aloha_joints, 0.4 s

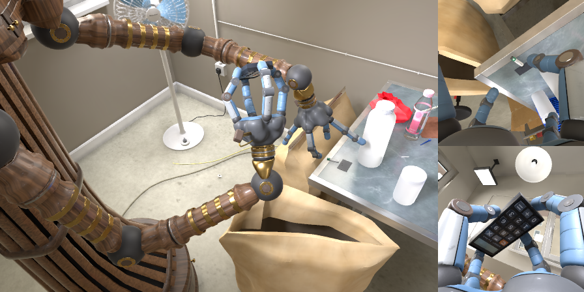R joints 3 14 -10 100 141 -67 20, 625 -20 500, 1 61 79, 98 14 -12, 55, tips 0 -39 178, 59 1 178, 0 36 179, -96 1 180. L joints 30 66 -87 72 62 -64 -81, 880 112 80, 32 -20 -93, 55 84 1, 82, tips 0 52 179, 146 0 158, 0 -50 179, -138 0 164. Torso joints 350. Camera 534 -713 933, -2 72 -69, 99 -7 -11
[0.530, 1.147, -1.515, 1.250, 1.082, -1.109, -1.410, 0.42, 0.000, 0.052, 0.179, 0.146, 0.000, 0.158, 0.000, -0.050, 0.179, -0.138, 0.000, 0.164, 0.056, 0.240, -0.171, 1.748, 2.464, -1.168, 0.354, 0.28, 0.000, -0.039, 0.178, 0.059, 0.001, 0.178, 0.000, 0.036, 0.179, -0.096, 0.001, 0.180, 0.350]

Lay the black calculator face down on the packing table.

[0.666, 1.206, -1.489, 1.518, 1.115, -1.224, -1.313, 0.43, 0.000, 0.052, 0.179, 0.146, 0.000, 0.157, 0.000, -0.052, 0.179, -0.143, 0.000, 0.160, 0.065, 0.243, -0.186, 1.746, 2.471, -1.157, 0.487, 0.20, -0.001, -0.012, 0.165, 0.014, 0.005, 0.161, 0.002, -0.009, 0.151, -0.043, 0.004, 0.178, 0.349]
